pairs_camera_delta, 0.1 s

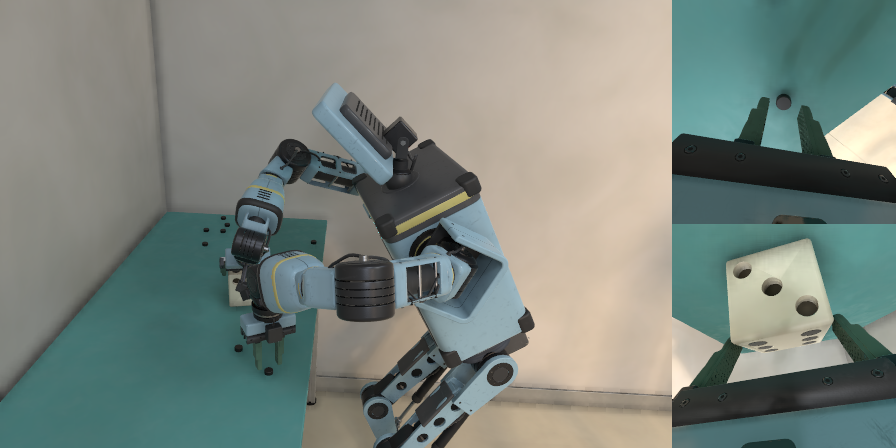R -241 125 1448, -18 37 91, -98 3 -20, 110. L -150 305 1195, -4 92 39, 89 -14 42, 36. Base. Camera 786, 5 -92 -39

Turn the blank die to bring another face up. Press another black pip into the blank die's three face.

R: position x=-4 y=+22 z=+22 rotation rx=+0.0 ry=+0.0 rz=+0.0 | L: position x=-1 y=+10 z=+4
